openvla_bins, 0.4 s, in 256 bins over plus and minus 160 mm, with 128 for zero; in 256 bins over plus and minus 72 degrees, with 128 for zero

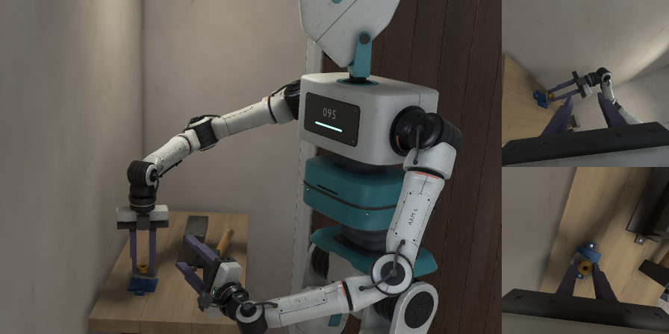R -283 264 1701, -4 96 28, 98 -2 20, 33. L -149 203 1516, -58 -43 69, 32 -90 -30, 60. Base. Camera 1533, 4 -96 -28

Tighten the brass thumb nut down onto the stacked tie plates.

128 128 128 127 149 134 95 128 128 128 128 128 128 120 128 128 128
